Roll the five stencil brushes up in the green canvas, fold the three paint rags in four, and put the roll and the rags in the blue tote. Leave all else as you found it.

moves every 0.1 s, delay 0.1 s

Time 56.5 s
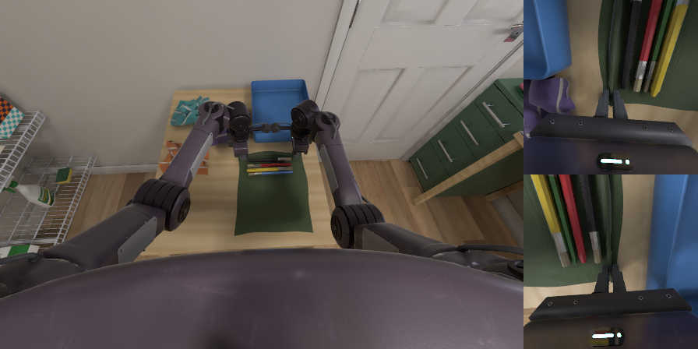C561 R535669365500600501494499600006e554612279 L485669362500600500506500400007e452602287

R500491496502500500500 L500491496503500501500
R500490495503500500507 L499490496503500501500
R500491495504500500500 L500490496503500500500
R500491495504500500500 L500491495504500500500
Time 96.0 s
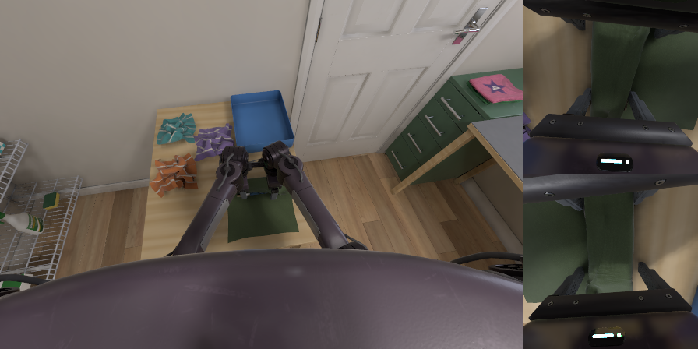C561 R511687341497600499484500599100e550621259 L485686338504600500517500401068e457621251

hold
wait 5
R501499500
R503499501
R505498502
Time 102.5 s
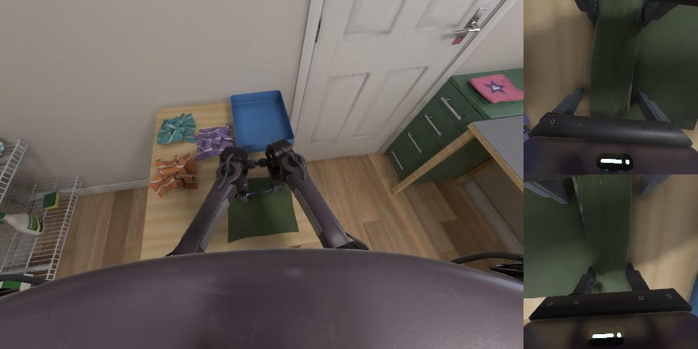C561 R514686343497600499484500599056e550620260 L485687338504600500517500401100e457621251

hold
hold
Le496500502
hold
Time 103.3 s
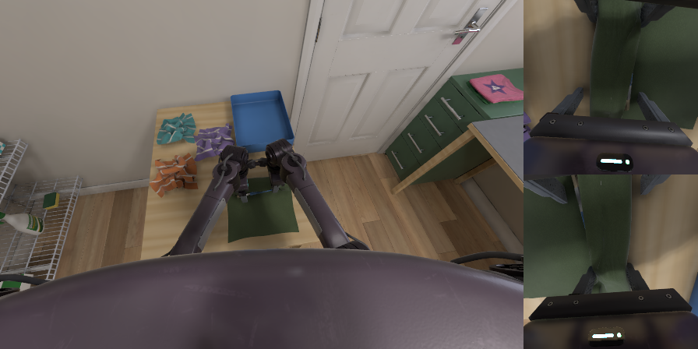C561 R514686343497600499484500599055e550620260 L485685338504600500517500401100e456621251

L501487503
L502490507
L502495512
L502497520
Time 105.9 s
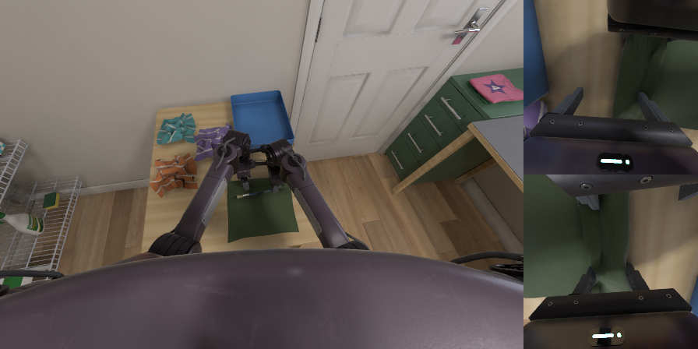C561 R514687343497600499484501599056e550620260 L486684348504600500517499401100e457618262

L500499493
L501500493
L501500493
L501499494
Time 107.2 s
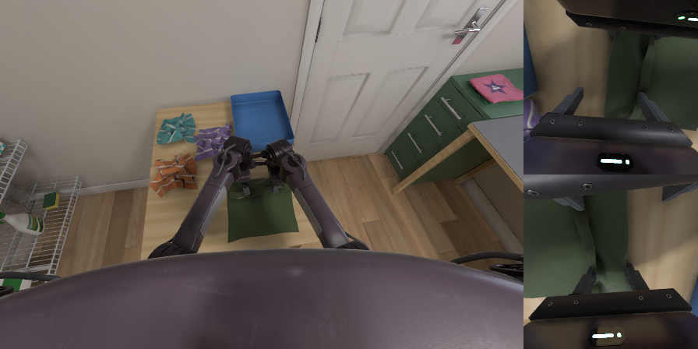C561 R514687343497600499484501599055e550620260 L487684344504600500517500401100e457619258

L501501495
L500503495
L500505495
R500499500 L500508495
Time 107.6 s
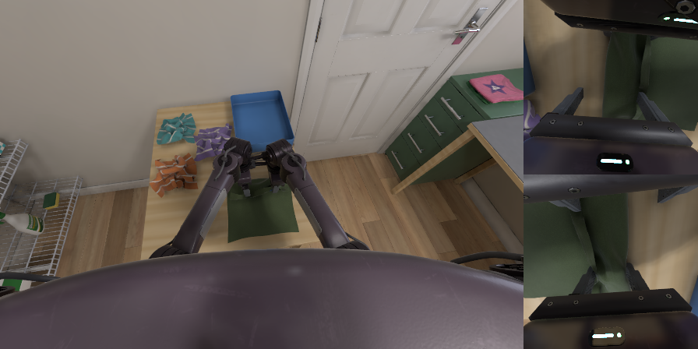C561 R514687343497600499483500599055e550620260 L487684343504600500517499401100e456620257

L500511495
L500511494
L500510494
L500504495
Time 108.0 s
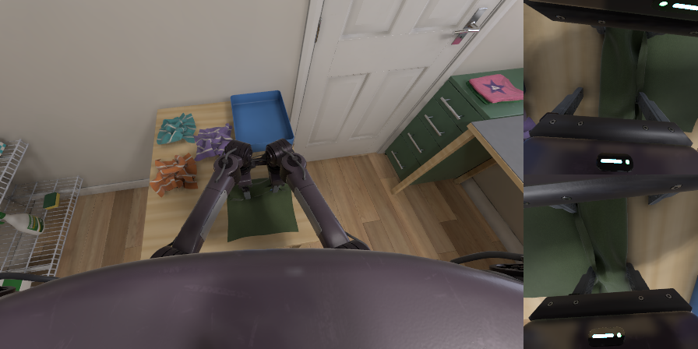C561 R514686343497600499484501599055e550620260 L487687340504600499517499401100e456620255

L501499493
L501499491
L501500492
L500500495
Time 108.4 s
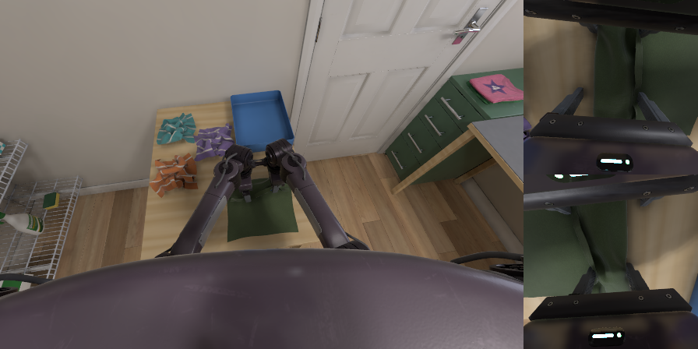C561 R514686343497600499483500599055e550620260 L488687338504600500517500401100e456621253

L500500497
hold
hold
hold
L500499499
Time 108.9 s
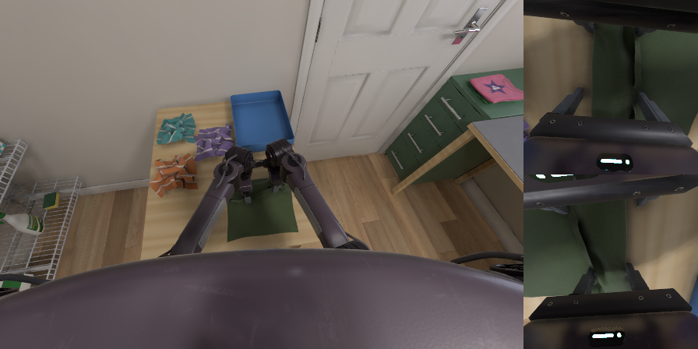C561 R514687343497600499483501599055e550620260 L488687337504600500517500401100e455621252

L499498499
L498498499
L497498500
L497498501
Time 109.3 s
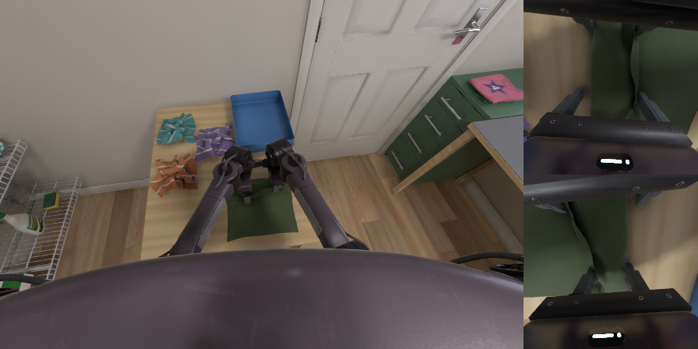C561 R514686343497600499484500599055e550620260 L487686337504600500517500401100e455621252

L497499502
R500500499501500500507 L498499501
hold
L500499499
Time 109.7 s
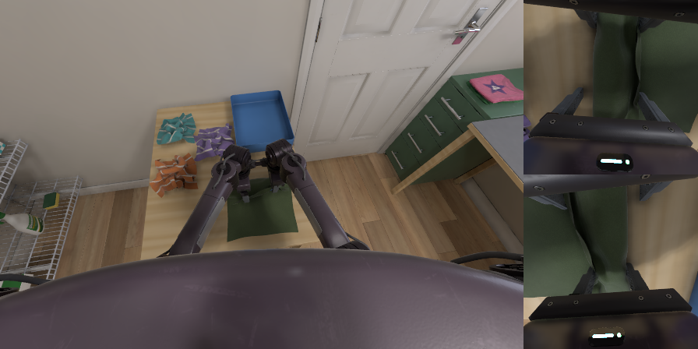C561 R514686343497600500484500599055e550620260 L486686338504600500517500401100e455621252

hold
hold
hold
hold
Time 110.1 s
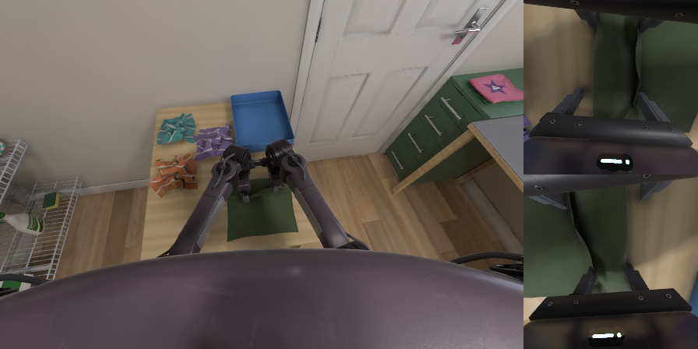C561 R514687343497600500484500599054e550620260 L486686338504600500517500401100e455621252

L500499499501500500497
hold
hold
hold
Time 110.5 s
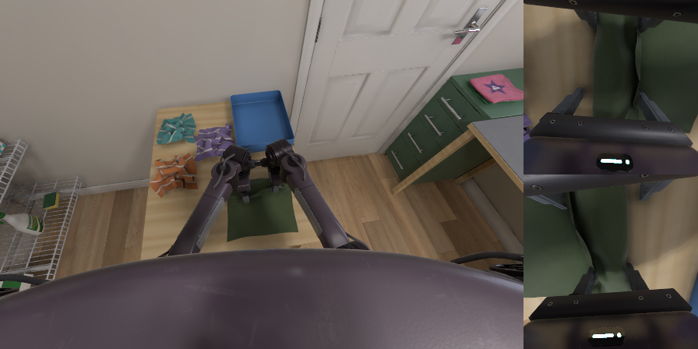C561 R514687343497600500484500599054e550620260 L486686338504600501517500401097e455621252

L500500499500500500497
hold
L500499500500500500497
hold
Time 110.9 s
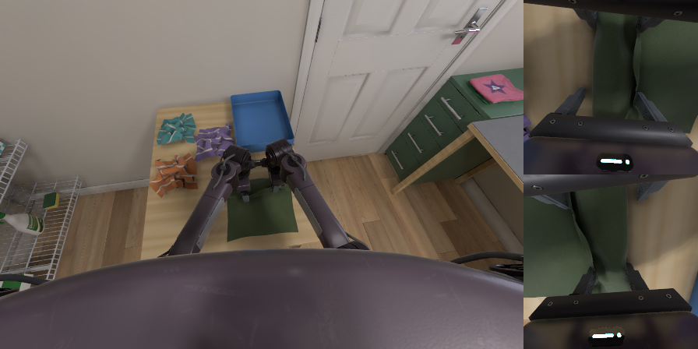C561 R514687343497600500484500599054e550620260 L486686338504600501517500401091e455621252

L500499499500500500497
hold
L500500499500500500497
hold
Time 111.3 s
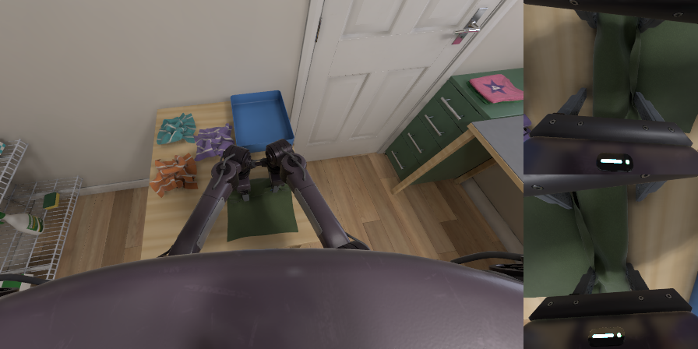C561 R514687343497600500484500599054e550620260 L486686338504600501517500401085e455621252

L500499499500500500497
hold
L500499499500500500497
hold
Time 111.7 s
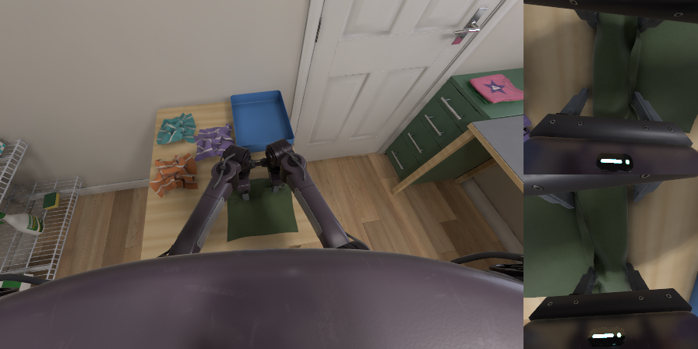C561 R514687343497600500484500599054e550620260 L486686338504600501517500401079e455621252

L500499499500500500497
hold
L500500500500500500497
hold
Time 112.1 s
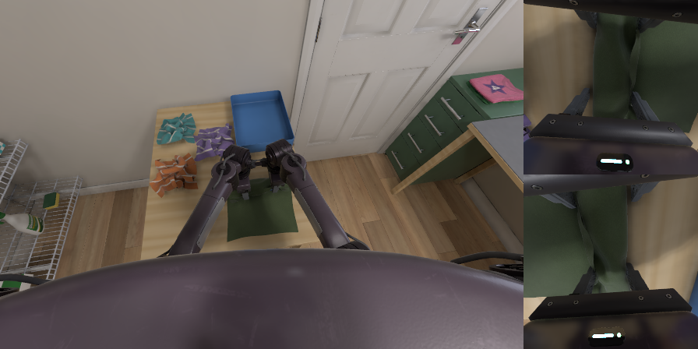C561 R514687343497600500484500599054e550620260 L486686338504600500517500401073e455621252

L500499499500500500497
hold
L500499499500500500497
hold
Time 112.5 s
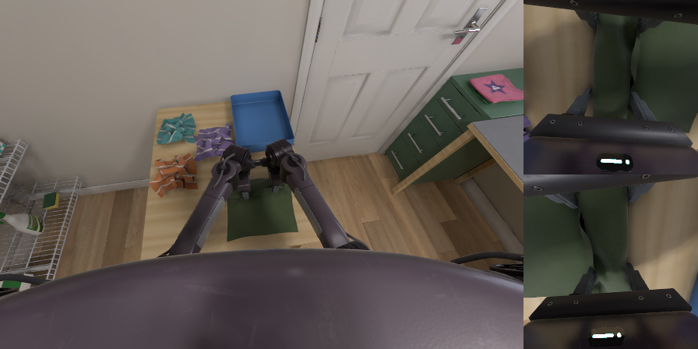C561 R514687343497600500484500599054e550620260 L486686338504600500517500401067e455621252

L500499500501500500497
hold
L499500499500500500497
R500499499500500500497
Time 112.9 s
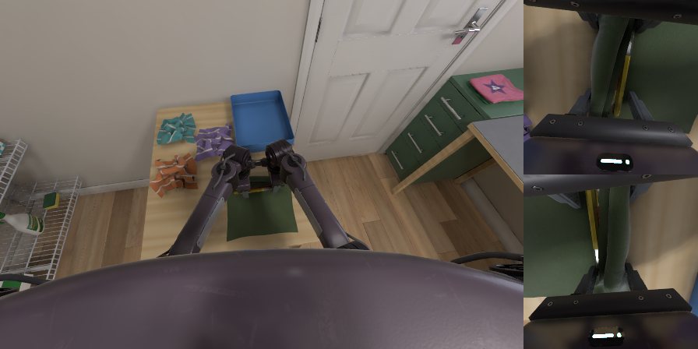C561 R514687343497600500484500599052e551620260 L486686338504600501517500401061e455621252

L500499499500500500497
hold
L500499499500500500497
R500499499500500500497
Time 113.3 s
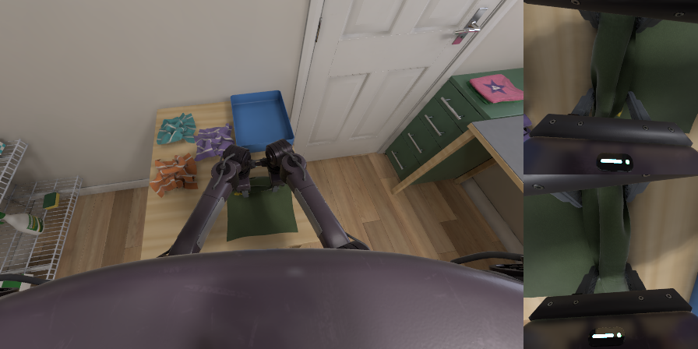C561 R514687343497600500484500599046e550620260 L486686338504600501517500401055e455621252

L500499499500500500497
R500499499500500500497
L500499499500500500497
R500499499500500500497
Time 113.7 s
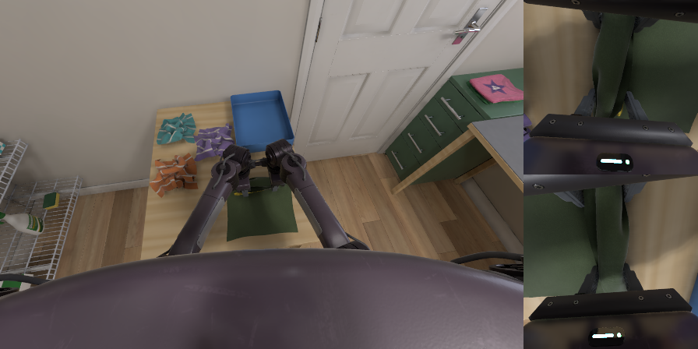C561 R514686343497600499484500599043e550620260 L486686338504600500517500401050e455621252

L500500499500500500497
R500500499500500500497
L500499499501500500497
hold
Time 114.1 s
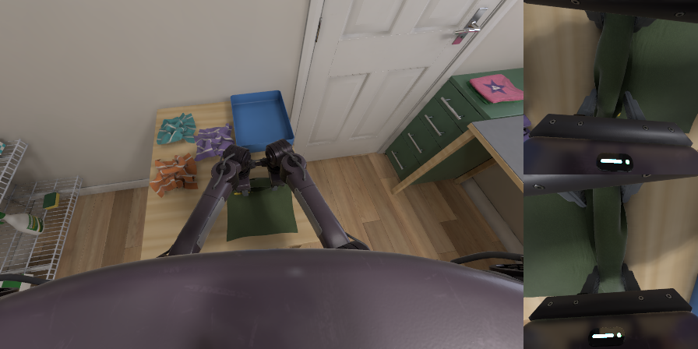C561 R514687343497600499484500599037e550620260 L486686338504600501517501401044e455621252

L500499499500500500497
hold
L500500499500500500497
hold
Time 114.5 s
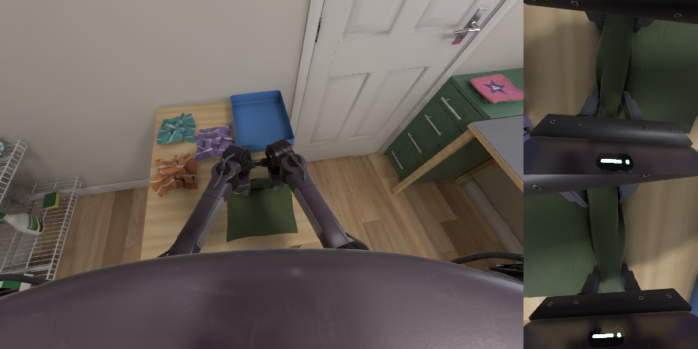C561 R514687343497600499484500599037e550620260 L486686338504600501517500401038e455621252

L500499499500500500497
hold
hold
hold
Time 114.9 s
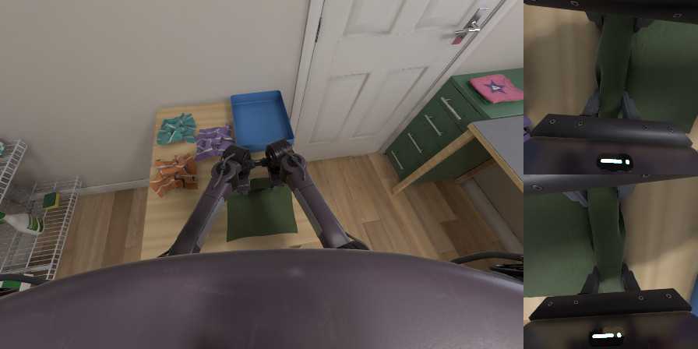C561 R514687343497600499484500599037e550620260 L486686338504600501517500401035e455621252

hold
hold
L500499499500500500503
hold
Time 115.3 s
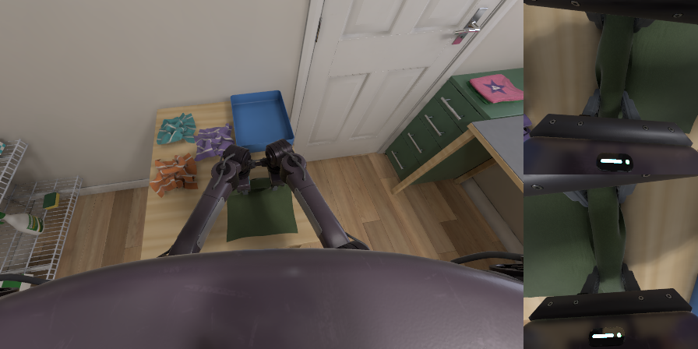C561 R514687343497600499484500599037e550620260 L486686338504600501517500401035e455621252

hold
hold
R500499499502500500500 L500499500502500500500
R500498499503500500500 L500499500503500501497
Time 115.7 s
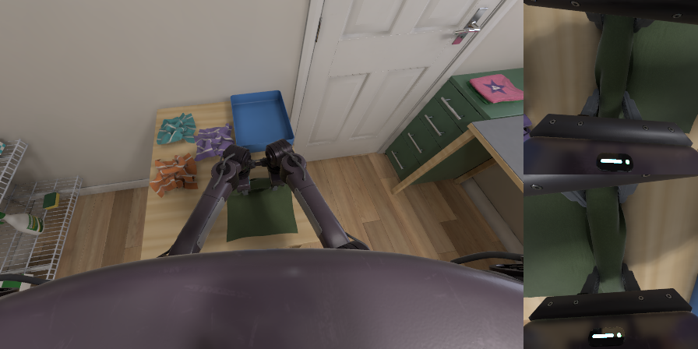C561 R514687343497600500484499599037e551621259 L486686338504600502517501401039e455621252

R501498500505500501500 L499499499505500501500
R500497500508500502500 L499498499508500501496
R500497499510500502500 L499497499510500501500
R500496500511500501500 L500497500511500502503
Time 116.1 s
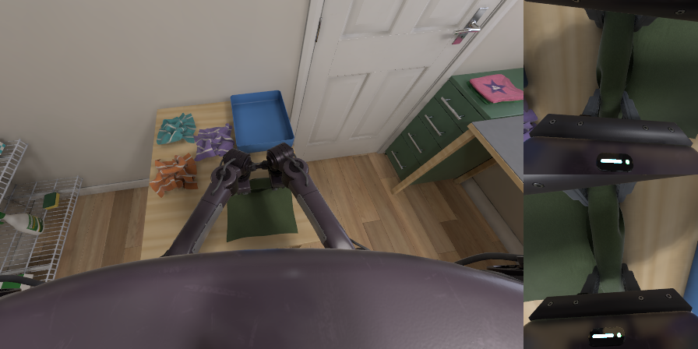C561 R514686343495599511484488598037e555622255 L486685338502599512517512402035e450622248

R500497500512500501500 L500497500511500502500
R500497500512500502500 L500497500512501502500
R500497500511500502500 L500497500512501502500
R499497500511500502500 L500497500511500502500
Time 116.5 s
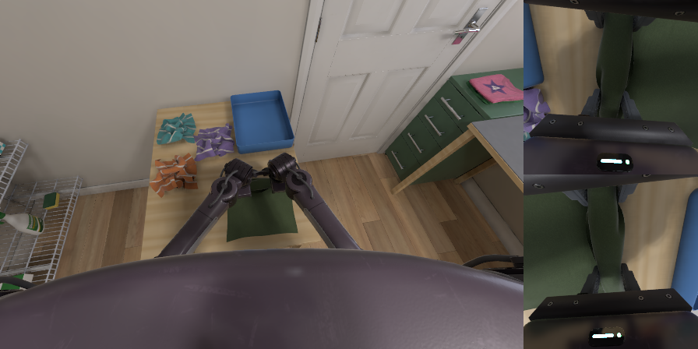C561 R514684343492596528485471594037e563623250 L486684339498595530515530406038e440623245

R500497499511500502500 L500497500511500501500
R500497500511500502500 L500497500511500501500
R500497500511500502500 L500497500511500502500
R500497499511500502500 L500497500511500502500
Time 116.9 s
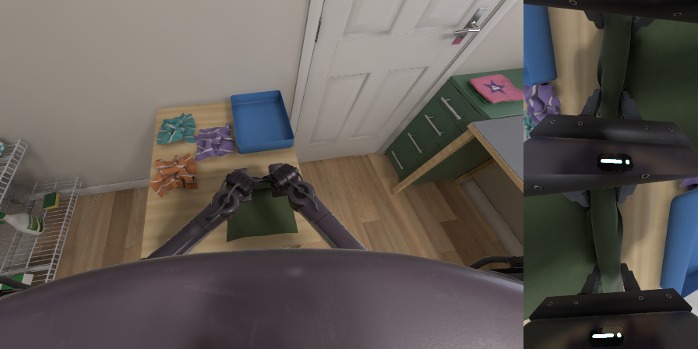C561 R514683344489588546486453587037e572622246 L486683339496588547514547413038e430621246

R500496500511500502500 L500496500511500501500
R500496500512500501500 L500497500511500501500
R500497499511500501500 L500497500511500502500
R500498499511500502500 L500498499511500502500
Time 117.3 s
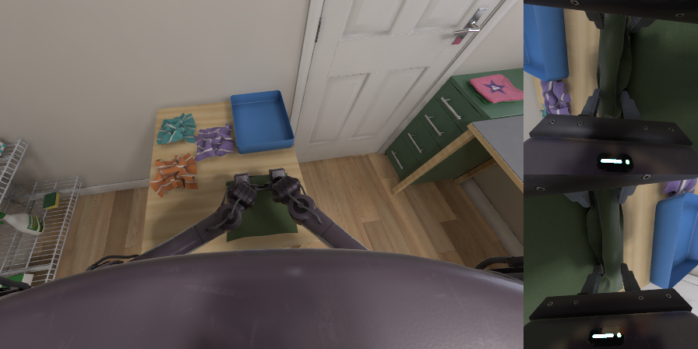C561 R514682344487580558487440579037e579621245 L486682339494580559513560421038e424618250

R500498500511500502500e506499494 L500497499511500502500
R500498499511500501500 L500497500511500502500
R500497499512500501500 L500498500511500502500
R500497500512500502500 L500498499512500502500
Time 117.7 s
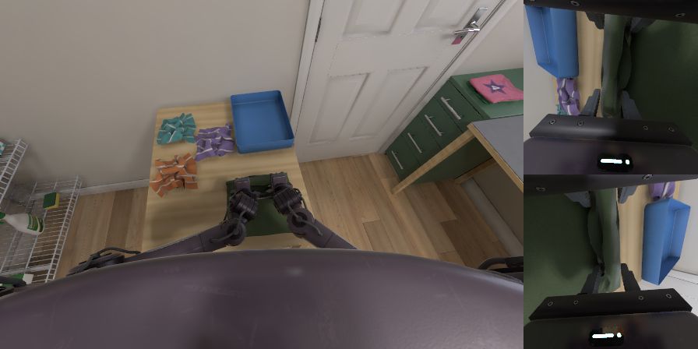C561 R514681344485569571489427568037e582620243 L486681339492569572511572432038e423617253

R500498500512500502500 L500497499512500502500
R500498499511500502500 L500497500511500502500
R500498499510500502500 L500498500510500501500
R500498500509500501500 L500498499509500501500
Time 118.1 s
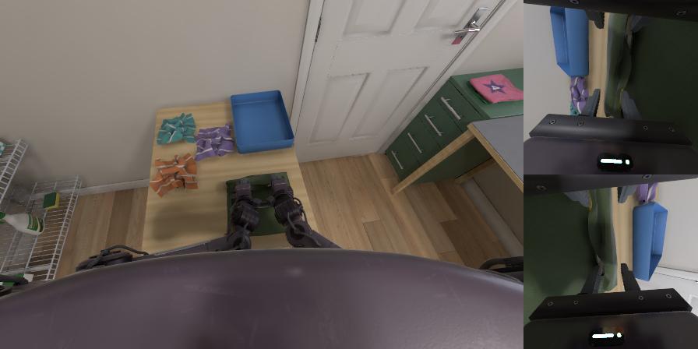C561 R514681344483556581491417555037e582620241 L486680340490556582509583445038e426618254

R500498500506500501500 L500498499506500501500
R500499499504500500500 L500499499504500501500
R500499499502500500500
hold
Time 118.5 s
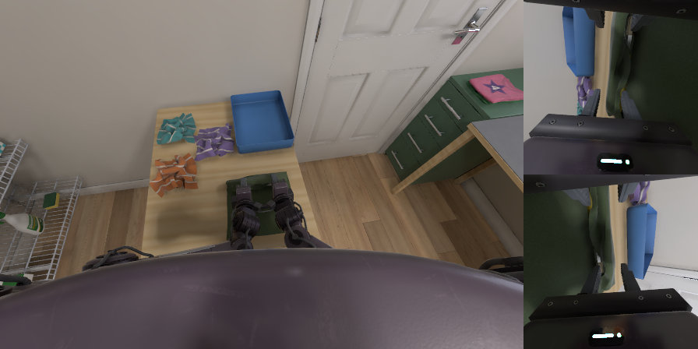C561 R514680344483550585492413549037e582620241 L486680340489550586508587451038e427618254

hold
hold
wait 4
R500499498500500500497 L501499498500500500497
R500498496 L501498497
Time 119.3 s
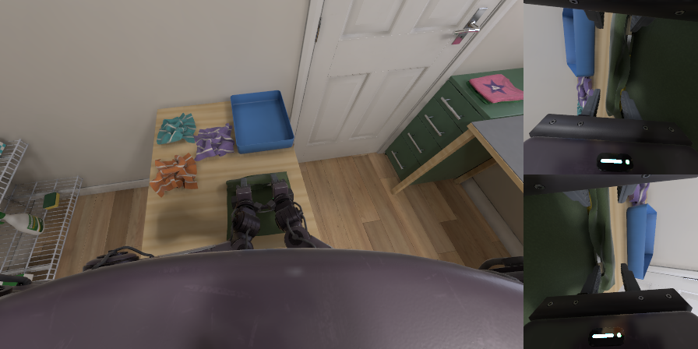C561 R514680344483550585492413549037e582620241 L486680339489550586508587451038e428618254

R501497494 L501497494499500500500
R501495492499500500500 L501496492
R501495491 L501495491499500500497
R501494491499500500500 L501494491499500500500
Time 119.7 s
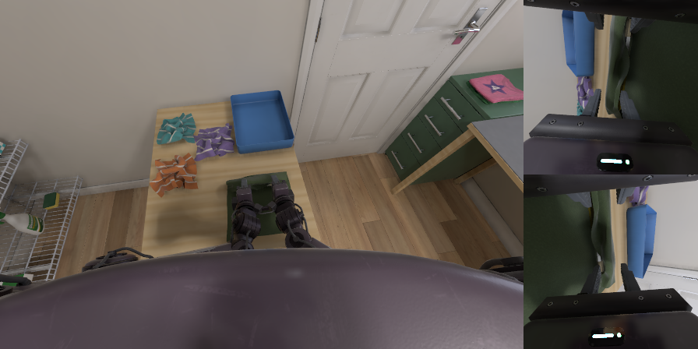C561 R514679342483551584492414550037e584620239 L487679337490551585508586450032e427619253

R501495491498500500500 L501494491499500499500
R501495491498500500500 L501495490498499499500
R502495490497501500500 L500496490497499499500
R503494490495502501500 L500495490496498497500
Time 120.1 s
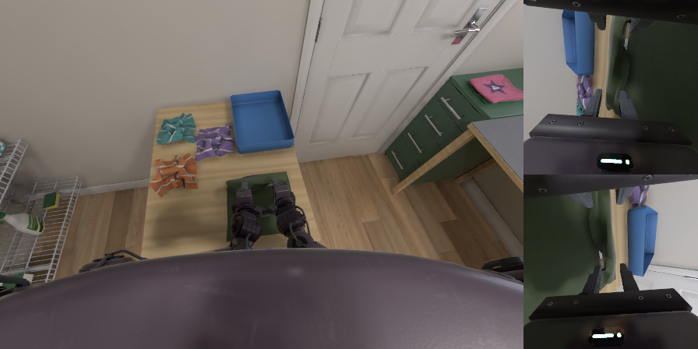C561 R515677338483553583492415553034e586619236 L487677333490554584509584447032e426619252

R503494491493503502500 L498494490495497495500
R503495490492504504500 L498494489493496494500
R504494490490506505500 L497494489491494493500
R505494489488507505500 L497494488491493492500
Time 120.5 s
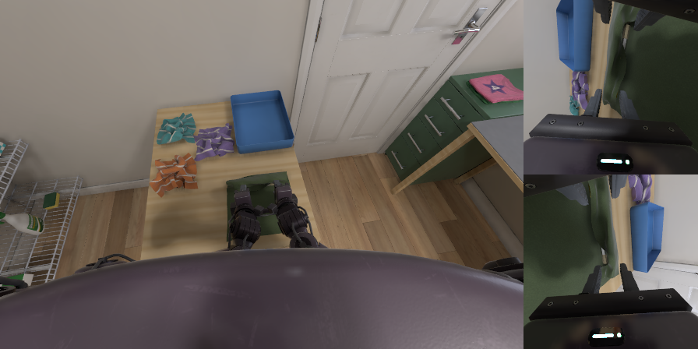C561 R516675334485562577499422562034e587618234 L486675329490562578519578440032e423618249

R505494489488508506500 L496494488490492491500
R505494489487509506500 L495494488489491490500
R505495489486510506500 L495494487489490490500
R505495490486511506500 L496495487489489490500
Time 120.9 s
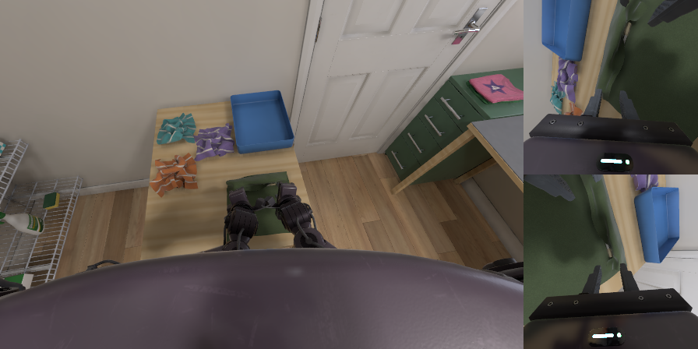C561 R519672329488576564516438577034e586618230 L484672323491576564540562432032e420618245

R505495489487512505500 L496496488489488490500
R504495489488512505500 L496496488489488491500
R504497489488511505500 L497496488490489492500
R504498489489511505500 L498497488491489493500
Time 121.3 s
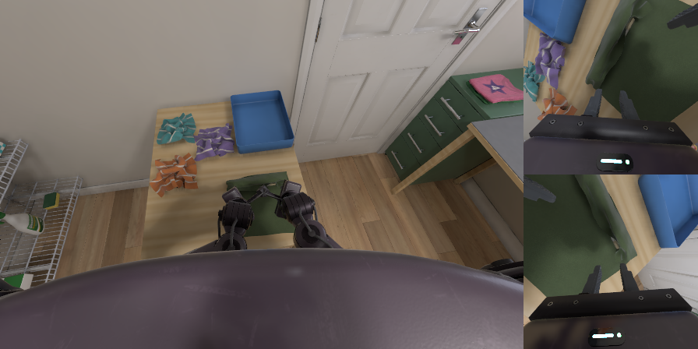C561 R521670324492587549534456583034e580620227 L483670318493587549560543432032e422619240

R504498489490511504500 L498499488492489494500
R503499490491511503500 L498499489493489494500
R502500490492512503500 L499500489494488494500
R502501489492512504500 L499501489494488494500
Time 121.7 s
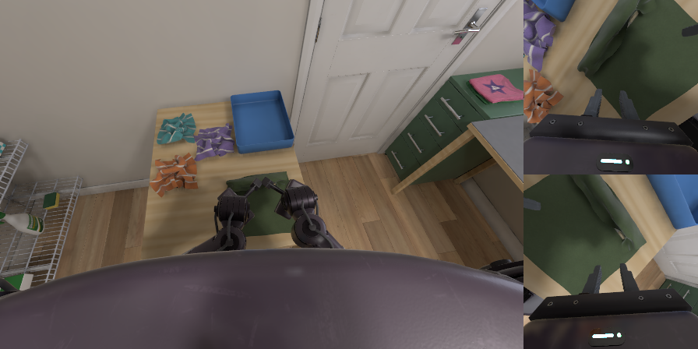C561 R522670320494592538551470581034e576621227 L482670313494592538574530440032e425620237

R503502488492513504500 L500502488493487494500
R503502487492514503500 L500502487493486494500
R503503488492514503500 L499503488494486495500
R503504488492514503500 L499504488494485495500
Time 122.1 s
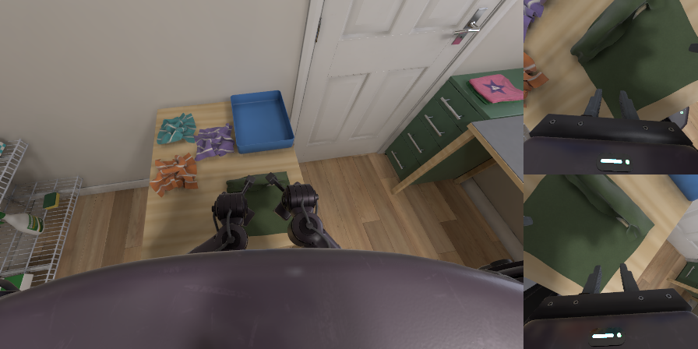C561 R524671315496596527568483571034e574621227 L482671308496596527587517454032e428621235

R502504487492515502500 L500504488493485495500
R502503487493516502500 L500504487493485496500
R503504488493516502500 L499504488494485496500e502500499
R503505488493515502500 L499504489494485497500e503500496
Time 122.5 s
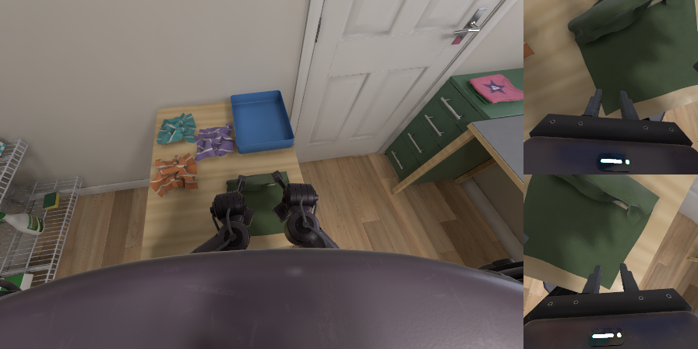C561 R525673310497598518582492557034e574621229 L482673304497598518596508472032e429622235

R502504488494514501500 L500504488494485497500e503500496
R502504488494514500500 L500504489495486497500e504501496
R502504490494513500500 L500504490495487498500e504501497
R502504491495512500500 L500504491495488498500e503501499
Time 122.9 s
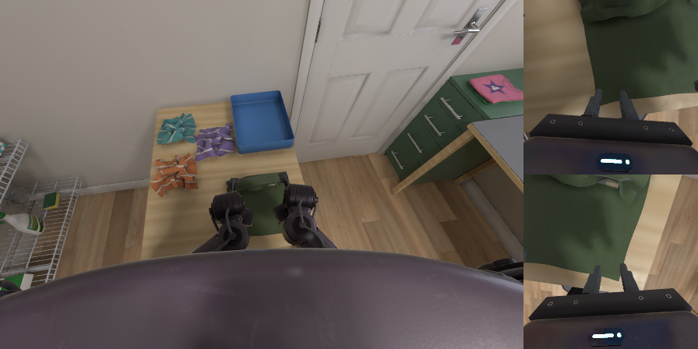C561 R526675306499600509593497538034e574622231 L482675299499600509600502494032e431622233

R501504491496511500500 L500504492496489499500e503501497
R502503492496510500500 L500503492496490499500e502500495
R501502494497508500500 L500502493497492499500e503500496
R501502495498506500500 L500502494498493499500e503500499
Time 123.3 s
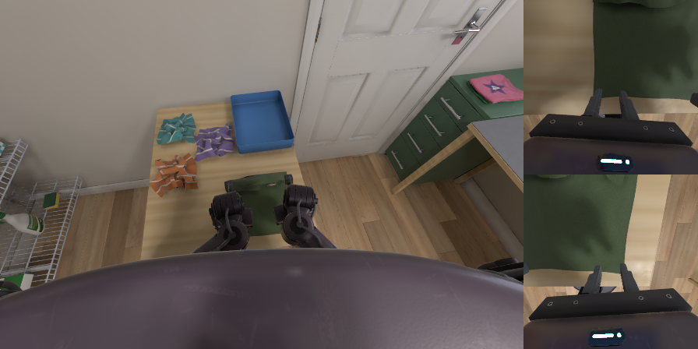C561 R526677302500600503597499522034e575622232 L482677296500600502599500510032e432622231

R501501496498504500500 L500501496498495500500e502500500
R500501497499503500500 L500500498e501500500
L500500499500499500500e501501500
hold
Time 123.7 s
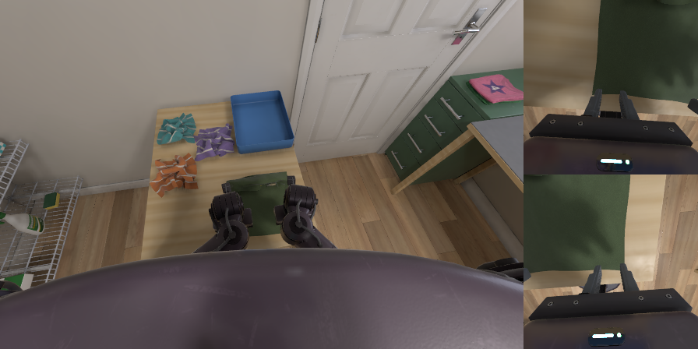C561 R526678301500600500599500516034e574622232 L482678295500600500599500516032e432622231

R500499499500500500500
hold
R500500499 L500500499
R501503496 L499503496
R501507493 L499507493
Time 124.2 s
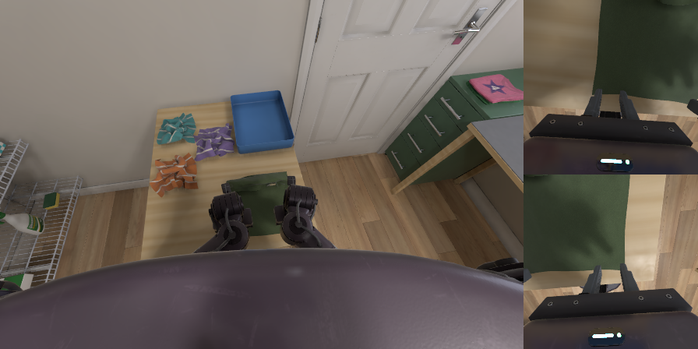C561 R526678301500600500599500516034e574622231 L482678295500600500599500516032e432622230

R500511490 L499512491
R500514489 L498514491
R500513491 L498513493
R500511496 L499510496
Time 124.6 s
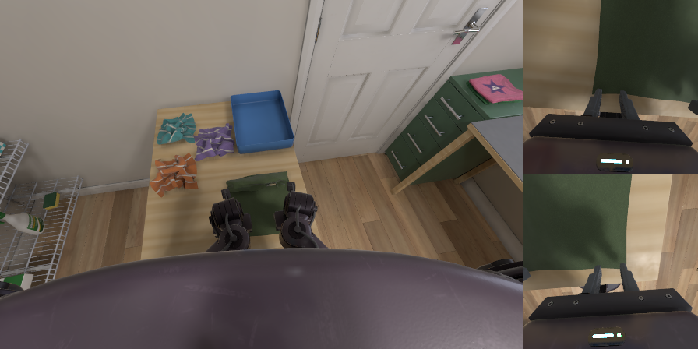C561 R527683297500600500599500516034e570621225 L481683292500600500599500516032e438622223

R500508499 L500508499
R500507499 L500508499
R500506498 L499506499
R500503499 L500503499
